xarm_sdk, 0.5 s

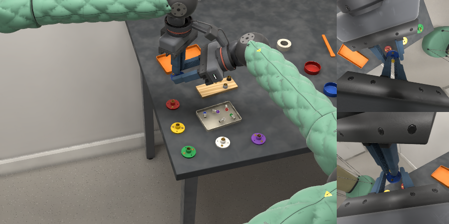R 840 -53 157, -33 83 -45, 93 37 0, 38. L 839 -52 181, 0 0 -100, -99 13 0, 10. Camera -11 -457 1019, 61 31 -73, 45 -89 0
right.set_servo_cartesian([839.7, -53.3, 157.2, -179.7, -63.2, 111.5])
right.set_gripper_position(297)
left.set_servo_cartesian([838.6, -52.0, 180.8, 179.7, -0.1, -97.2])
left.set_gripper_position(77)

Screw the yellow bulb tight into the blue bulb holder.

right.set_servo_cartesian([840.2, -53.5, 156.6, -179.7, -63.2, 111.5])
right.set_gripper_position(0)
left.set_servo_cartesian([838.8, -52.4, 179.9, 180.0, -0.2, -137.5])
left.set_gripper_position(72)
